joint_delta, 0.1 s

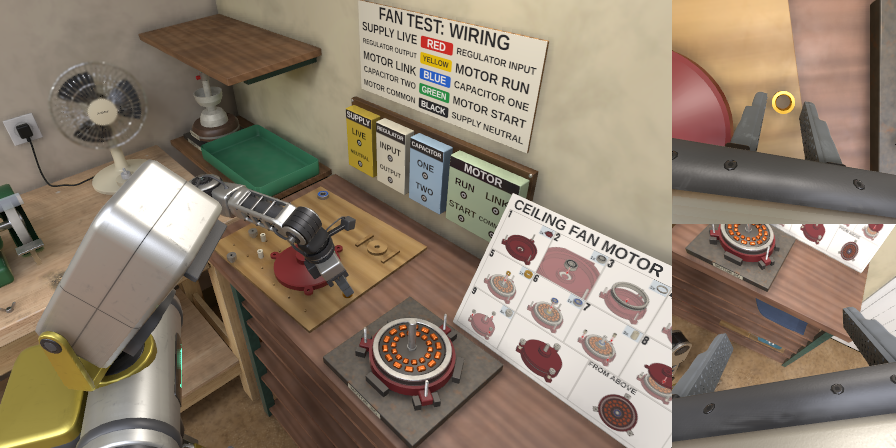R joints 102 114 -49 144 -52 68 -26, 269 -259 263, 66 46 -59, 74 -52 42, 110. L joints 78 71 -75 125 -110 84 61, 428 287 43, 37 4 -93, 12 -99 0, 34. Torso joints 358. Base. Camera 267 -515 831, 15 78 -60, 97 -24 -7

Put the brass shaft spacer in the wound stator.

L482493491487479480499500
